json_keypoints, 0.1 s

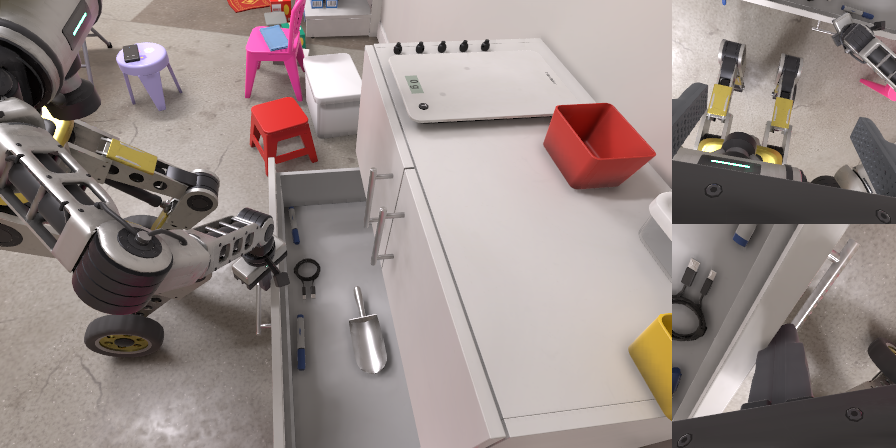R 361 -250 154, -1 0 -100, -71 -70 1, 0. L 337 -53 800, 0 0 -100, 0 -100 0, 110. Camera 446 -702 942, 9 61 -79, 99 -12 3
{"right": {"points": [361.8, -249.3, 274.2, 367.7, -242.8, 154.1, 353.5, -256.9, 154.3]}, "left": {"points": [337.1, -52.3, 919.9, 337.4, -117.6, 800.1, 337.1, 12.4, 799.8]}}

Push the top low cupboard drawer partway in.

{"right": {"points": [368.2, -249.7, 275.2, 375.5, -243.1, 155.1, 361.2, -257.1, 155.2]}, "left": {"points": [337.5, -52.4, 919.8, 337.8, -117.6, 799.9, 337.5, 12.4, 799.6]}}
